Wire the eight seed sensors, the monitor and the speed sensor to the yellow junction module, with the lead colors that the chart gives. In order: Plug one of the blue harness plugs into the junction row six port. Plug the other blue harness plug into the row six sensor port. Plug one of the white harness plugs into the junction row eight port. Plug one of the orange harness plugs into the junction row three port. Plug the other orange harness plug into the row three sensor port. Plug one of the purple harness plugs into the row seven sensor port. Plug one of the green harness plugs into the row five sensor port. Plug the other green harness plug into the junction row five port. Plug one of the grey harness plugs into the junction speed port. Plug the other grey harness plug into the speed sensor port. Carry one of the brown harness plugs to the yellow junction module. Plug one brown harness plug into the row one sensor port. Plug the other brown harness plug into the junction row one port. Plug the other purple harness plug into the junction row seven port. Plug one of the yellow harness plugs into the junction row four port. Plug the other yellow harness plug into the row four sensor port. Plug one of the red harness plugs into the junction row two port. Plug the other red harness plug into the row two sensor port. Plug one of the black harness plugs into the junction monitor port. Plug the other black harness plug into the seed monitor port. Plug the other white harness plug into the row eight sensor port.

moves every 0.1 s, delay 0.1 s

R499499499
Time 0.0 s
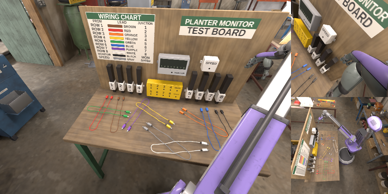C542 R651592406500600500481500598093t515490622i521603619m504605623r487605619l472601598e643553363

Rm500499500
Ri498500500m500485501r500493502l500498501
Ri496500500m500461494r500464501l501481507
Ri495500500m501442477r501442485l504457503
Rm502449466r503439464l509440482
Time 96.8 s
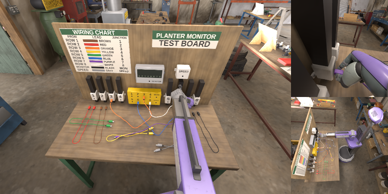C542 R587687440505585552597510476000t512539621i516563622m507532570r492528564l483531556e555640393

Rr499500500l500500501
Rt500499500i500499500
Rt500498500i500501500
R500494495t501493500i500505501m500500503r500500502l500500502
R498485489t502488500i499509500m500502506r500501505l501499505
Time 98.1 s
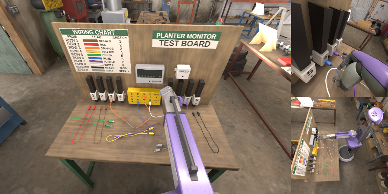C542 R556675425490594532599507509006t515529622i515565622m506536587r491532579l482532570e535626378

R437492485488478496500t500504500i501495500
R437492485487479496500t500503499i499503500
R437492485488479495500t501515495i501491498m501499498r500499497l501500498
R437492484489479494500t500501500i500498500m501500500r500500499l501500500
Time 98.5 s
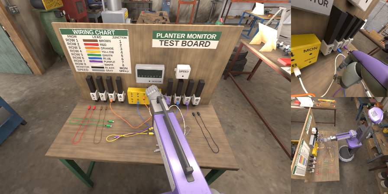C542 R527671418490599509591505541000t515535622i516563622m506536587r491532579l482532570e511620374

R436492484489479493500t500505498i501492498
R437492484490479492500t499496502i499502500m500500499l501500499
R436494485490478491500m500500501l500501501
R435496485490477490500
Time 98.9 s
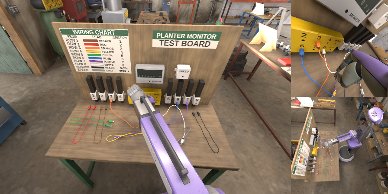C542 R504669412500600495578503563000t516540620i517556621m507536586r491532578l482532569e495618371

R434500486490475487500
R434503486490473485500
R434505486491473484500
R435506485494475485500
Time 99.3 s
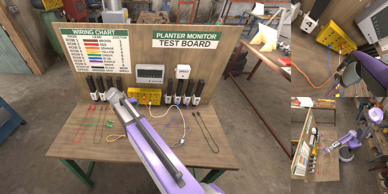C542 R477668406523596484552502586000t515537622i516559621m507536587r491532578l482532570e469619367

R436505485496479487500
R436504485497483490500
R437506486499487492500
R438510485499489494500
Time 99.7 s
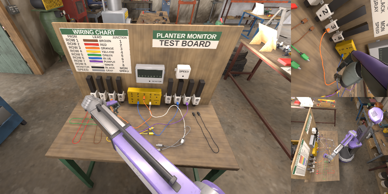C542 R448671399548587489521501598000t515537622i516559621m507536587r491532578l482532570e437625358

R452524488500492496500
R470543493500495498500
R488543497
R497529499
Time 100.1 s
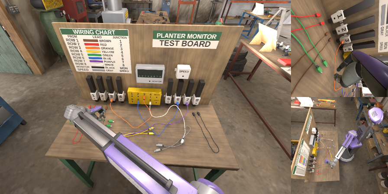C542 R431681396554584494511500599000t515537622i516559621m507536587r491532578l482532570e424634355

R500513499
R501505499
R501500499500500500500
hold
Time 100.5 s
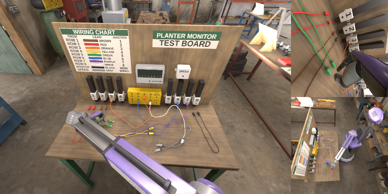C542 R430689395554584494511500599000t515537622i516559621m507536587r491532578l482532570e423641355

hold
hold
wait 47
R503504502499501495500
R504509504498501489500
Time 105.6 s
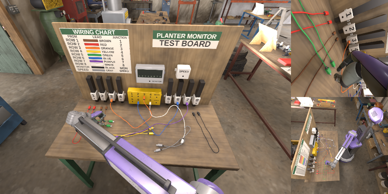C542 R430689395555584494511500599000t515537622i516559621m507536587r491532578l482532570e423641355

R504513505498501487500
R505513505498502486500
R506512505497502486500
R505512504497502488500t500493500i499506501
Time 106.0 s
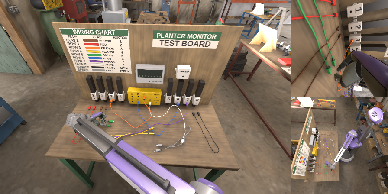C542 R432694397569571490513501599000t515537622i516559621m507536587r491532578l482532570e417649359

R504509503498501492500t500491500i499508502
R502505501
R502503499
R501502499
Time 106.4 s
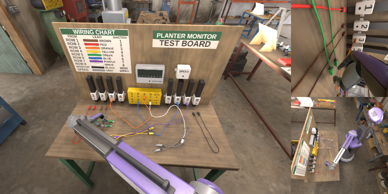C542 R433698398576564487515502599008t515529622i515567623m507536587r491532578l482532570e413656362

R501502499t500499500
R501502500
R502504500
R503506499
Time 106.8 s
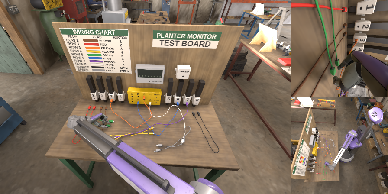C542 R433699398576564487515502599009t515528622i515567623m507536587r491532578l482532570e414657362

R503507499
R502507499t500502500i500497500
R502505500t500505500i500494499
Rt500505500
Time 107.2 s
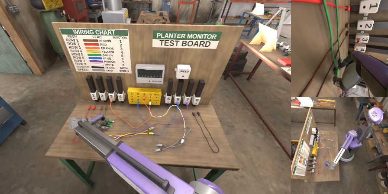C542 R434703398576564487515502599007t515529622i515566623m507536587r491532578l482532570e414660362

Rt500505500i501496499
R501499499t500504500i500501500
Rt500504500
Rt501506498i500499500m500500499r500499499
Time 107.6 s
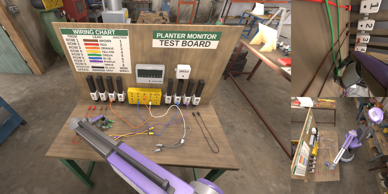C542 R434703398576564487515502599000t515534622i516563622m507536587r491532578l482532570e414661362

Rt502518492i502484496m500499496r500499496l501499498
Rt504529484i505471489m500498496l501499496
Rt504530483i506468486m500498496r501499496l502499496
Rt505530483i507466485m500498496r500499496l502500496
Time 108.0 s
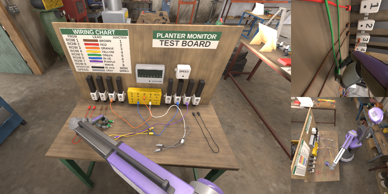C542 R434703398576564487515502599000t515539620i516562622m507535584r491531576l482531567e414661362

Rm500498496r500499496l502500496
Rm500498496r500499496l501499496
R501498500m500499496r500499496l500499496
R501492500m500499496r500499496l500499496
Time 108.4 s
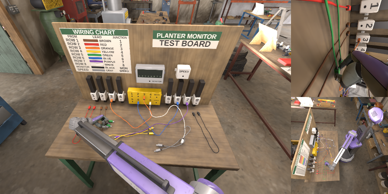C542 R434703398576564487515502599000t515539621i516562622m507533580r492530572l484531562e414661362

R499482499500500499500m500499496r500499496
R489467497500498494500t504529483m500499496r500499496l501500498
R479453496499496488500m500499496r500500496l500501498
R474446498499490484500
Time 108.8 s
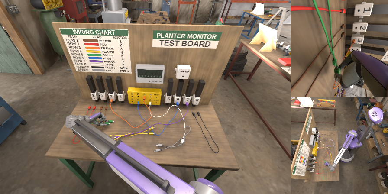C542 R430690398581558489512502599000t515539620i516562622m507532575r492529567l484530557e408653361

R473444499499484481500m500500496r500500496
R474444500500481480500
R474443500501480480500
R475443500503479481500
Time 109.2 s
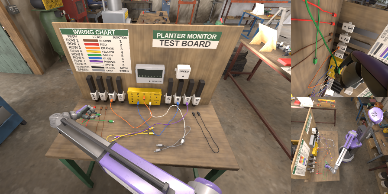C542 R420670399592537508491502600000t515539620i516562622m507532571r492529565l483531556e400644355

R475444499505479481500
R476443500506479481500
R476444500507481482500
R477444500508483482500
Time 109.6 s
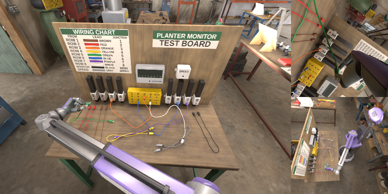C542 R409646400593511536463502593000t515539620i516562622m507532571r492528564l483531556e396634345

R477443500509486483500
R478443501509489484500
R478442501510491485500
R478443501510491485500t505528485m500500499
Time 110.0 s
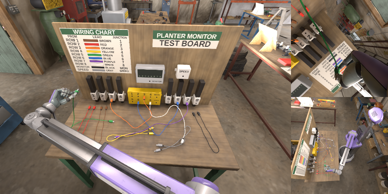C542 R398619401583483553446502584000t515539620i516562622m507532571r492528564l483531556e394622339

R478442501510492485500
R479442501511492485500
R479441502511492486500
R482441502511492487500
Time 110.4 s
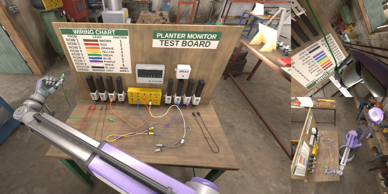C542 R389597401573462557439502579000t515539621i516562622m507532570r492528564l483531556e392614339

R486440501510492489500
R492438500509493490500
R497437500507494492500
R501436500506494494500
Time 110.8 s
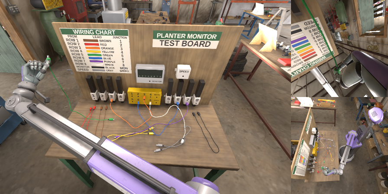C542 R383569402559444558431502573000t515538621i516562622m507532570r492528564l483531556e394596340

R503436500506494494500
R503436499506494494500
R503436499506494495500
R503437500506494495500
